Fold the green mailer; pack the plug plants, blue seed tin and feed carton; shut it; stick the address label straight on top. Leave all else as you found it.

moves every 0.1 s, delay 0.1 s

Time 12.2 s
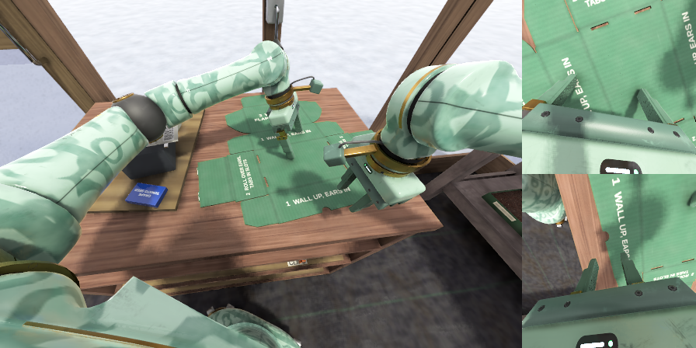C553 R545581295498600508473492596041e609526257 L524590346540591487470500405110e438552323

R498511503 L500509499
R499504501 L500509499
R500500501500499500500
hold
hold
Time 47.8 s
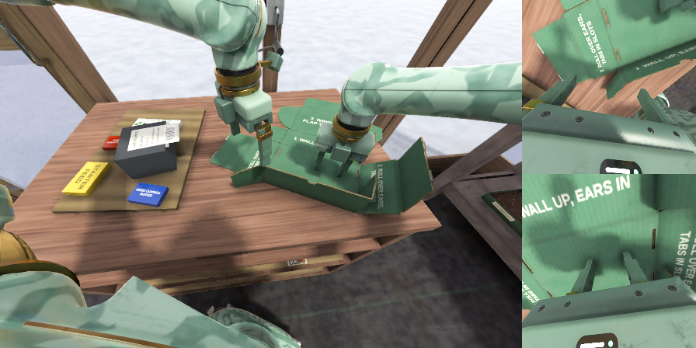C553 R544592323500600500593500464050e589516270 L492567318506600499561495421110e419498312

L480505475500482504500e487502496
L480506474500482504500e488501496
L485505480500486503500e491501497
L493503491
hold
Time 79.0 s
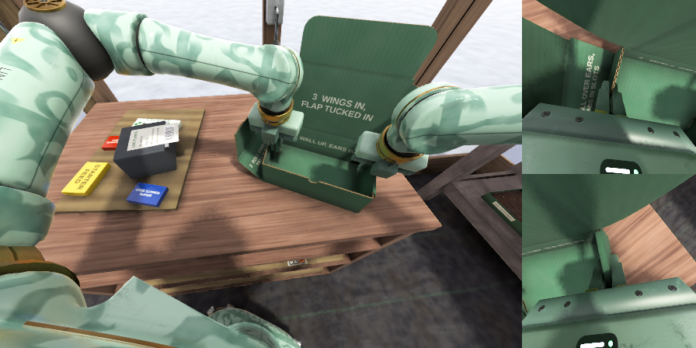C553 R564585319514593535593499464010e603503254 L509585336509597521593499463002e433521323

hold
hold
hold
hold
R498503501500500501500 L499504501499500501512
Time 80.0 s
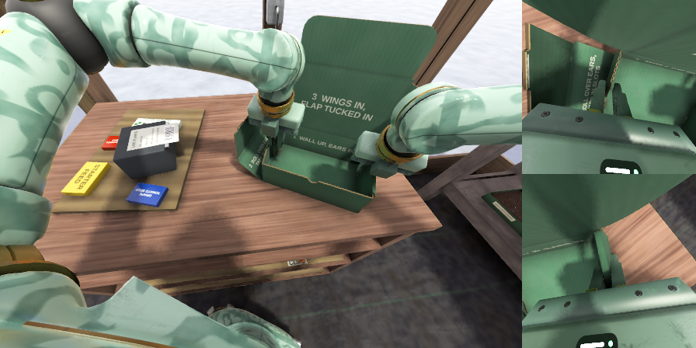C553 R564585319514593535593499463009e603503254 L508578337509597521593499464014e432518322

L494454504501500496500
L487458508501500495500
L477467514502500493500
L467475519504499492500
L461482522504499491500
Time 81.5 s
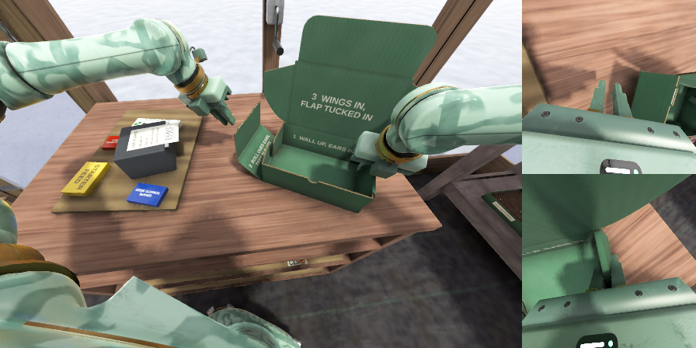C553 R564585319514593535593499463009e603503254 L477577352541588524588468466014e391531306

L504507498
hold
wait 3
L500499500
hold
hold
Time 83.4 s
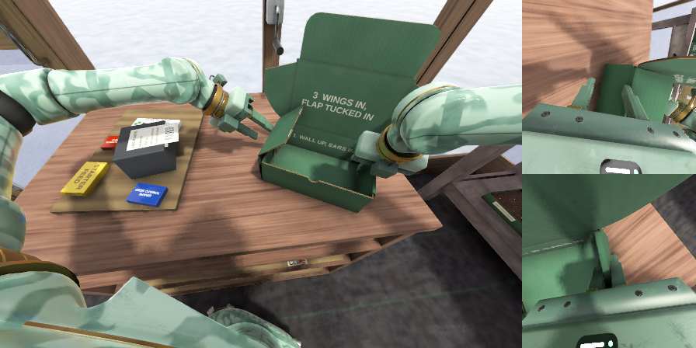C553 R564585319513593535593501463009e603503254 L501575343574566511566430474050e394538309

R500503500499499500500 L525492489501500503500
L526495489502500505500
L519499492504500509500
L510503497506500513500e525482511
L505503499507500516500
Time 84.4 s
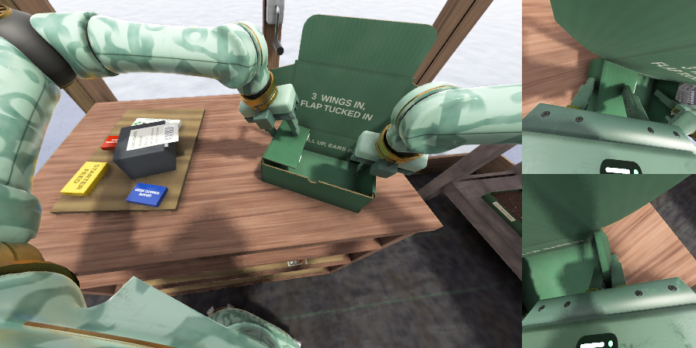C553 R564585319514593535593499463009e603503254 L514573338542588523588467466051e419521320

L502507500507500517500
L501508500507500515500
L500514500505501511500
L499520501502501506500
L493521503500500503500
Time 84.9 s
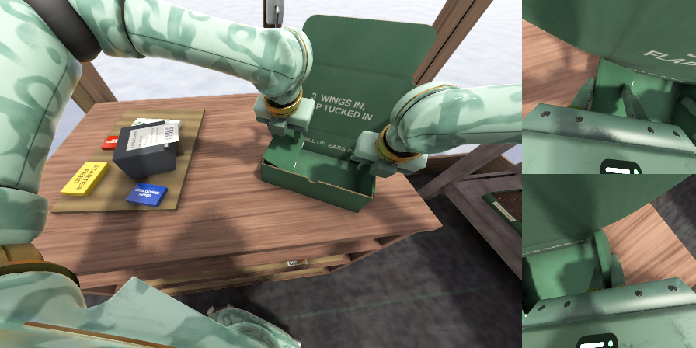C553 R564585319514593535593499463009e602503254 L515577338516592534593497463050e435514321

L489517504
L491509503
L496503501
hold
hold
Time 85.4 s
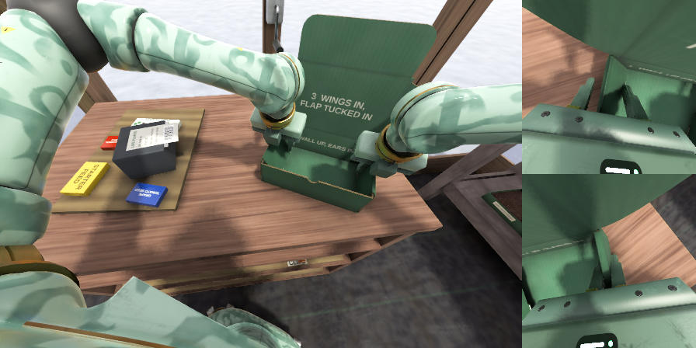C553 R564585319514593535593499464009e602503254 L512583339514593534593499463051e433517322

L497502501500500501460
L496502502500500501460
L496502502500500501460
L496501502501500501490
L498502501501500501490
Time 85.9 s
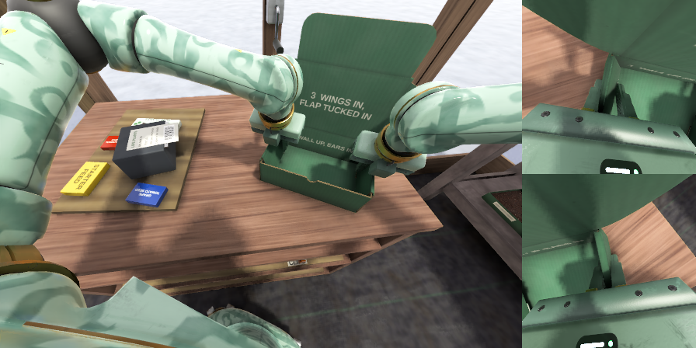C553 R563585319514593535593500464009e602503254 L511584339514593534593499463024e433518322

L499504501500500501490
L499503501500500501490
L499502501500500501490
L500502500500501501490
L500502500500501501491
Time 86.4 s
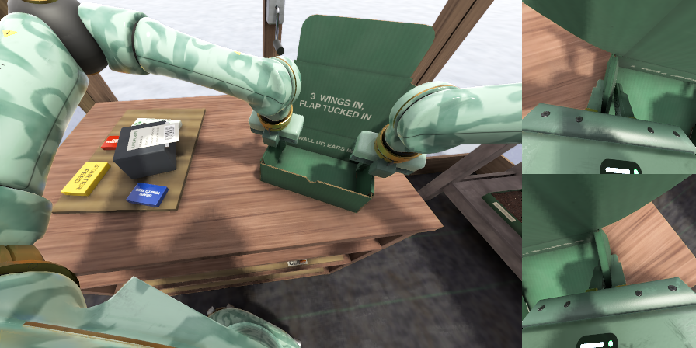C553 R563585319514593535593499464009e602503254 L511585339514593535593499464019e433518322

L501502500500500501491
L501502500500500501491
hold
hold
hold
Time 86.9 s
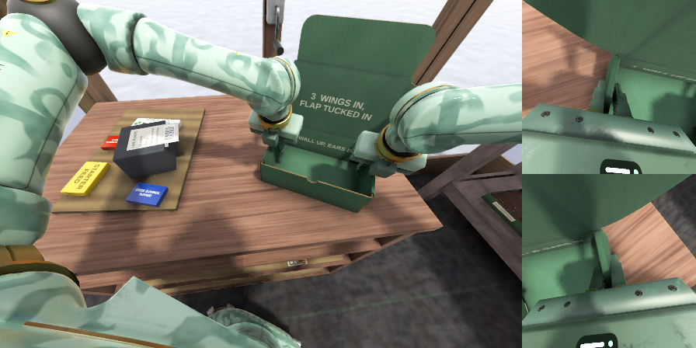C553 R564585319514593535593499464009e603503254 L510585339514593535593499463014e432518322

hold
hold
hold
hold
hold
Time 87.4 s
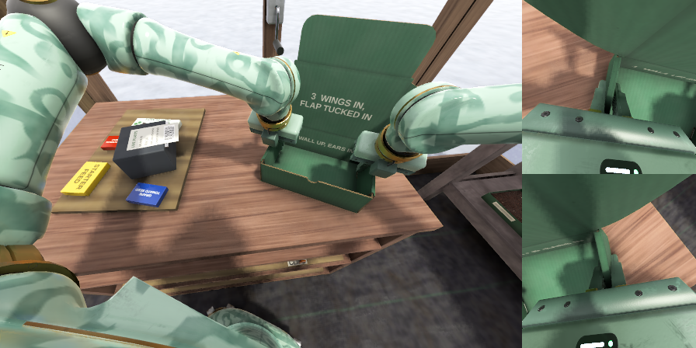C553 R564585319514593535593499464009e603503254 L510585339514593535593499463012e432518322

L502502499500500501492
hold
L502502499500500501496
R500503500
hold
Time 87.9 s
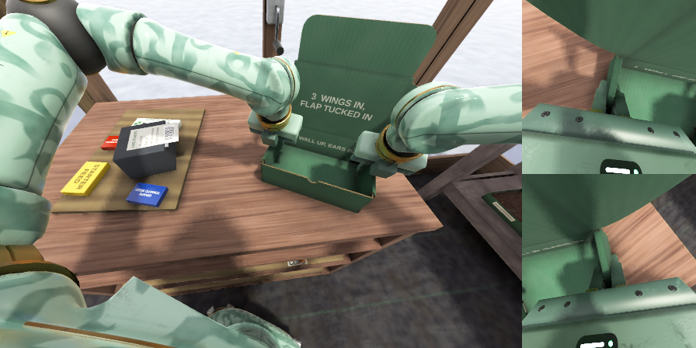C553 R564585319514593535593499464009e603503254 L510585340514593535593499464009e432518322

L502502500500501501504
hold
hold
hold
hold
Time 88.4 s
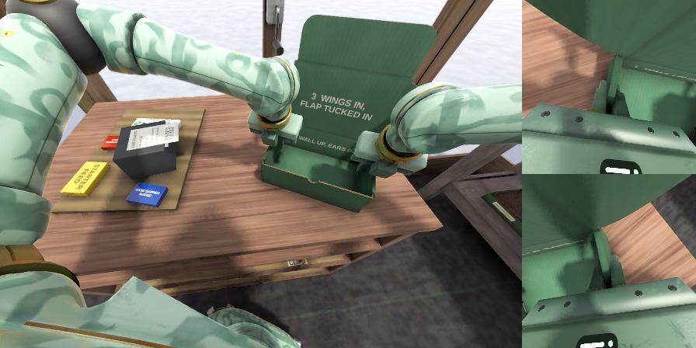C553 R564585319514593535593499464009e603503254 L510585340514593535593500463010e432518322

hold
R500503500500499501540 L503502499500500501540
R500503500500499501540
R500503500500500500538
R500499500500500500500
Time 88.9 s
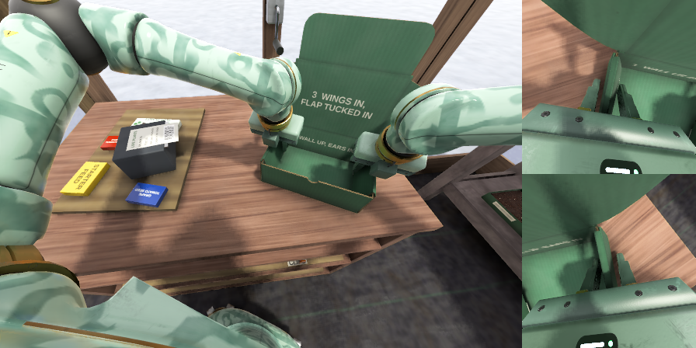C553 R564586318513593535593500464044e603503254 L511585339514593534593500463047e433518322

R501497500500500498500 L498498501502500501500
R507495500502500493500 L494495505507500504500
R511493500503500487500 L491494507511501507500
R512496499503500484500e485492508 L491496507514501509500
R510502500503499485500e490500509 L492501507513501509500
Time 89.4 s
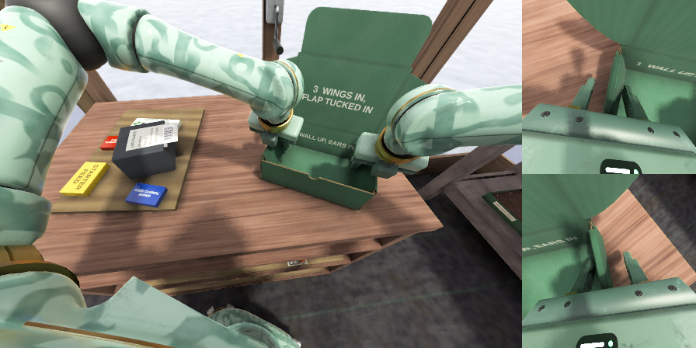C553 R566584319523590537593491464051e600501255 L509584341509590542592509463050e434516322

R508509499502499491500e497509508 L494504506508500506500
R507514498500500496500 L494506504
R505515497 L495505502
R505519497e505516505 L496505501500500501500e499502500
R505521497e507519505 L498504501e499500500
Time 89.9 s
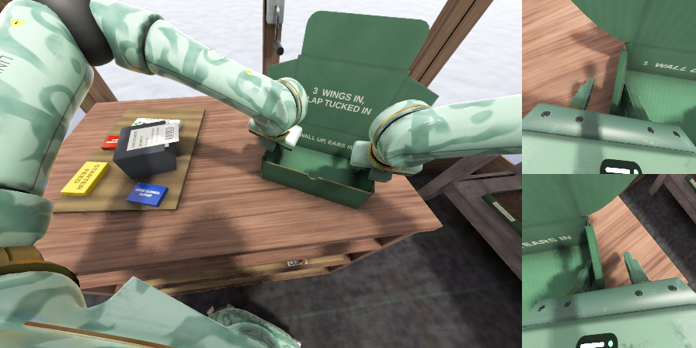C553 R569586319534585540591480464052e598502258 L507586343502585553591520464052e438515322

R506521497e504518506 L498505501
R506520498e503514505 L498506501
R506517499 L498508501
R506511499 L498513501
R506506499 L498517501
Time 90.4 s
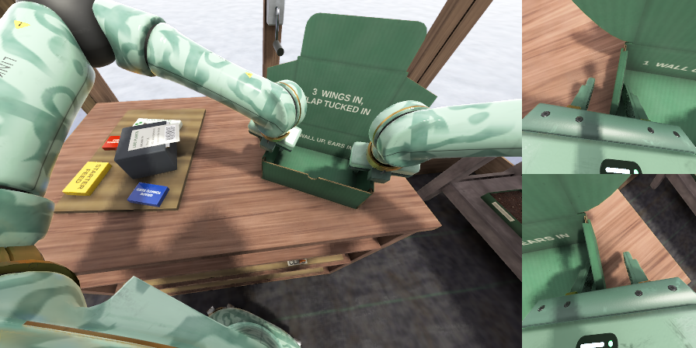C553 R569588319532587537591481464051e600507259 L507587344502585553591520464050e439516322

R506505500 L498518501
L498518502
hold
hold
L498510503
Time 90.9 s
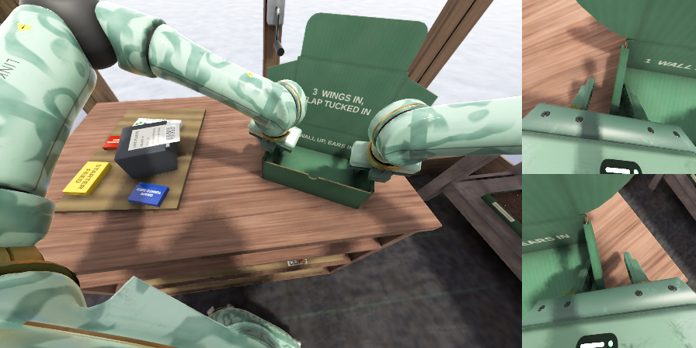C553 R569587319534587537591480464052e600506259 L507588343502586550591519464049e439517323

L498505503
L499504503
L499505503
R505508499503499498500
hold
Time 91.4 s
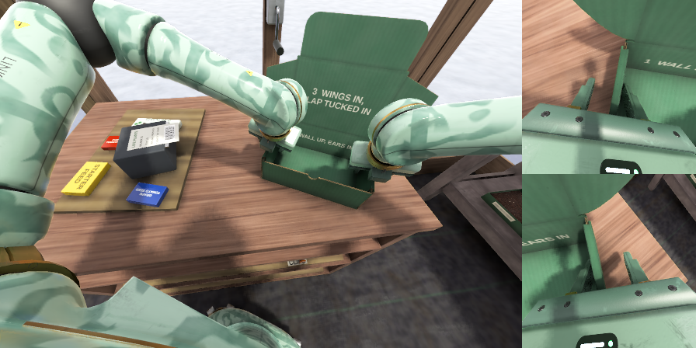C553 R569587319534586537591480464052e600506259 L506587343501586551591520464050e439516322

hold
R500502501 L503502501
R496498503 L506498500
R495498503 L506498499
hold
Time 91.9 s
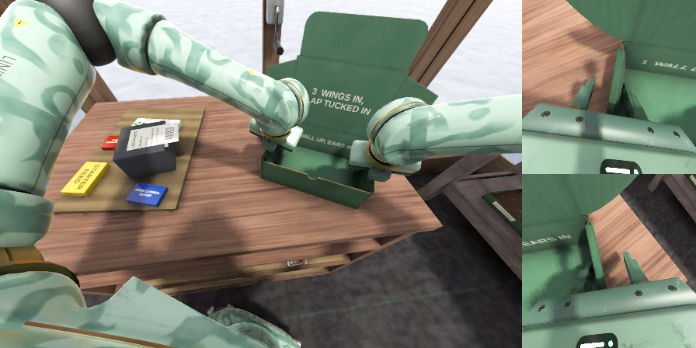C553 R568586319534586538591480464051e599505259 L507586343501586552591521464049e439515322

hold
hold
R500500500
hold
hold
R500499499 L499500499
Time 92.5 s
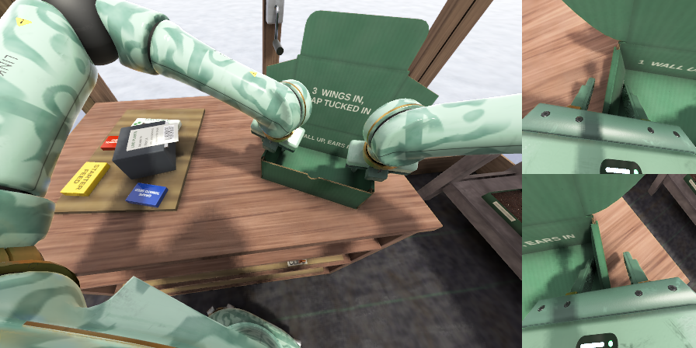C553 R567586320535585539591479464051e598505259 L508586342501585553591521464050e440515321

hold
hold
hold
R504499503 L497499504500499500500
R507499506500499500500 L494498509
R506499504 L492498508
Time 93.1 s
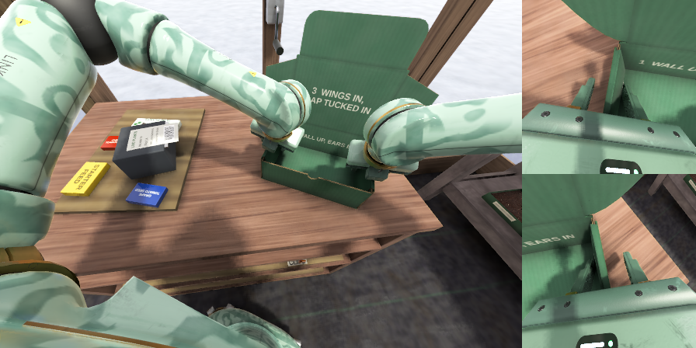C553 R568586320535585540591479464051e598505259 L507586343501585553591521464050e439515322

R505500500 L493499504
L495500502
R503501498500500499500
hold
hold
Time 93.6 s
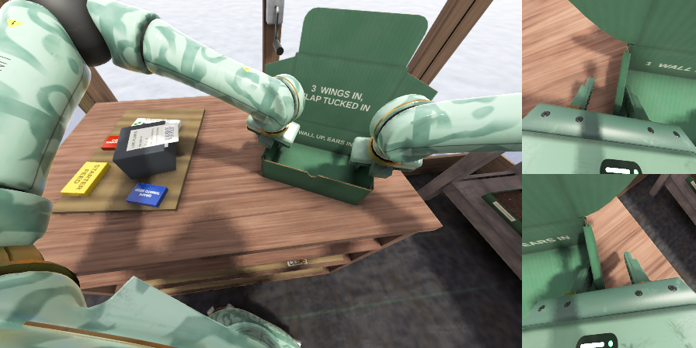C553 R569585321534585540592480465053e600505258 L505586345501585553591520465051e437515322

R503500499
hold
R503502499 L497501501
R503506498 L497503501
R504511498 L497505501
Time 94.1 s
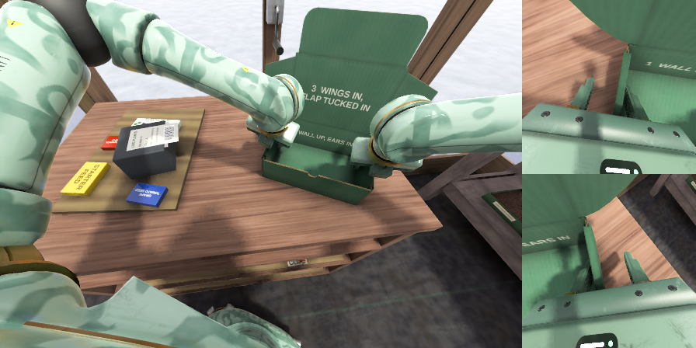C553 R569585321534585540592480465053e600505258 L505586345502585552591520465051e437515322

R504515498 L497504501
R504517498
R504519498
R505520498
hold
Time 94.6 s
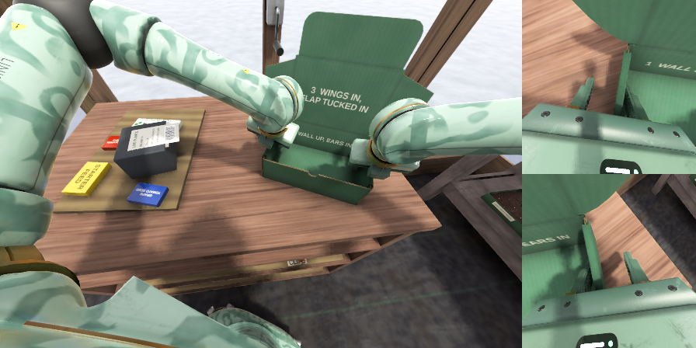C553 R569587322532586540592482465052e601507259 L505587346501585552591520465051e437516322

hold
hold
hold
hold
hold
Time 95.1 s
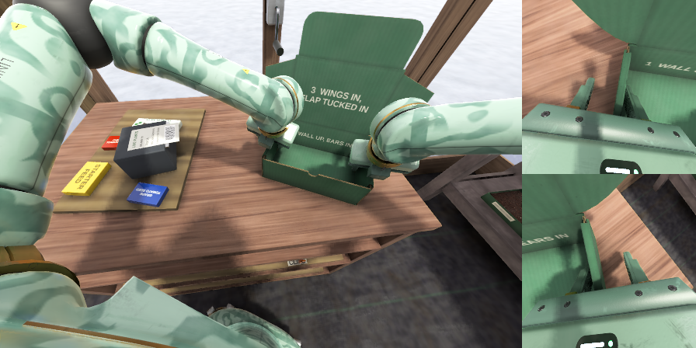C553 R569588322531587539592482465051e601508259 L505587346501585552592520465051e437516322

hold
R505516499
hold
hold
hold
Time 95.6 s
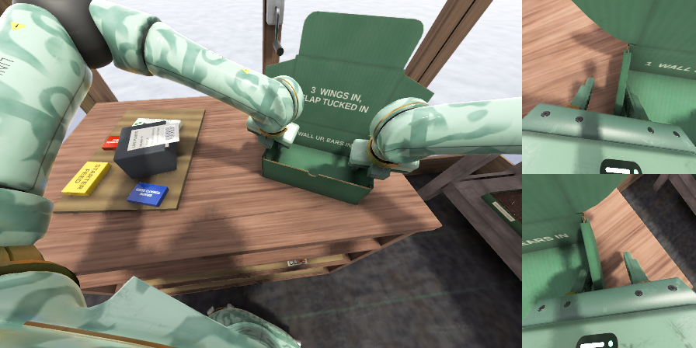C553 R569588322531587538592482466051e601508259 L505586346501585552592520465051e437516322

hold
hold
hold
hold
hold
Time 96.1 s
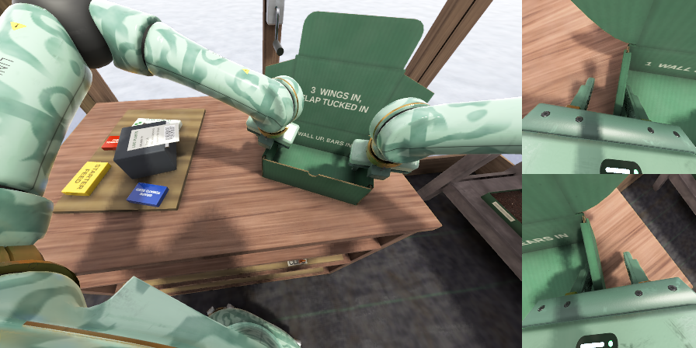C553 R569588322531587538592482466052e601508259 L505586346501585552592520465051e437516322

hold
hold
hold
hold
hold
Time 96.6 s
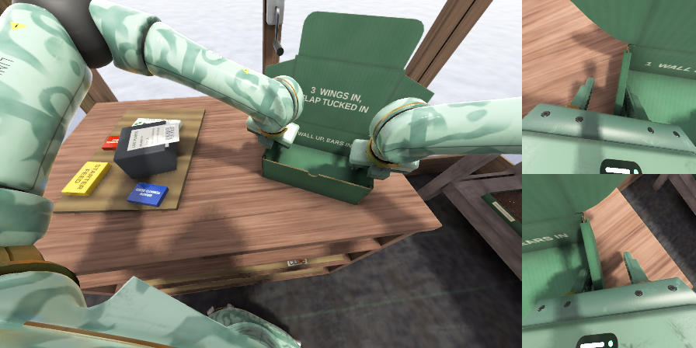C553 R569588322531587538592482466052e601508259 L505586346501585552591520465051e437516322

R505517499
R506519499
R506521499
R506522499
hold
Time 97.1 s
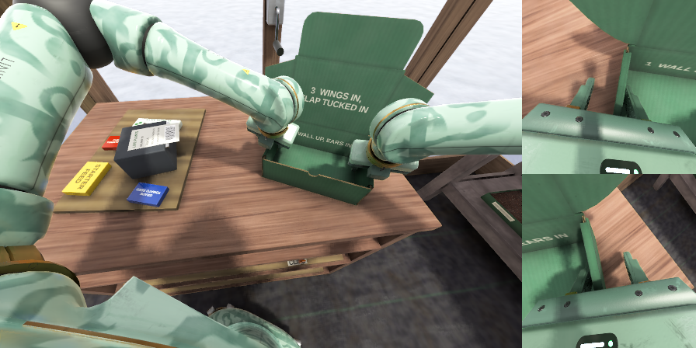C553 R569588322531587538592482466051e601508259 L505587346501585552591520465051e437516322

hold
hold
R507522499
L498503502
R506517499 L498506502
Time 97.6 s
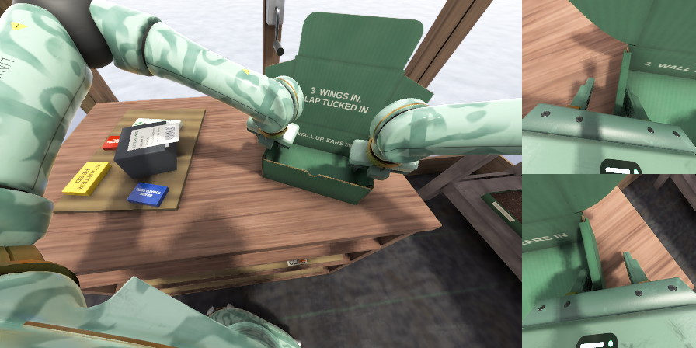C553 R569589322530587538592483466051e601508259 L505587346501585552591520465051e437516323

R506511499 L498510502
R505505500 L498515502
R505500500 L497519502
R504499501 L497520502
R504500501 L496522503
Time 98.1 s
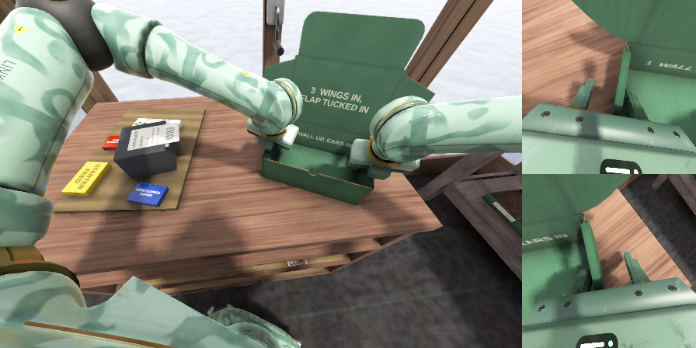C553 R569588321532587537592481465053e600507259 L506588345503586551591519464050e437517323

L496524503
L496524503
hold
hold
hold
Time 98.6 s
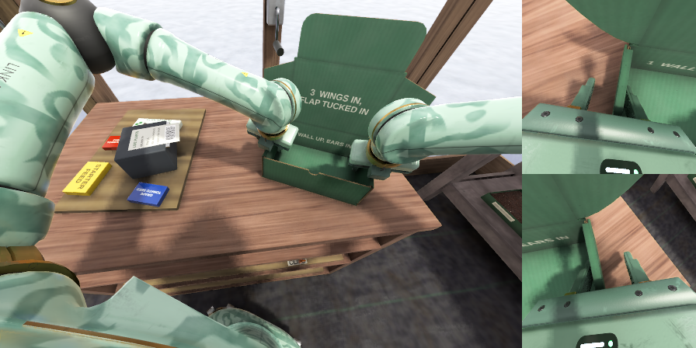C553 R569587322533586539592480465053e600507260 L506589345503587549592517464050e436518323

R503501502 L497513504
R502499502 L498505504
R499497503 L502498503
R497495504 L506493501
R497497502 L506494500
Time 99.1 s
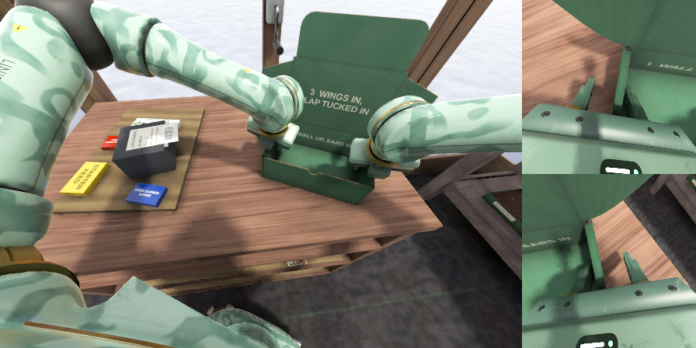C553 R568586321534585539592480466051e599506259 L506587344501587550591519464049e437517322

R498499500
hold
hold
hold
hold
hold
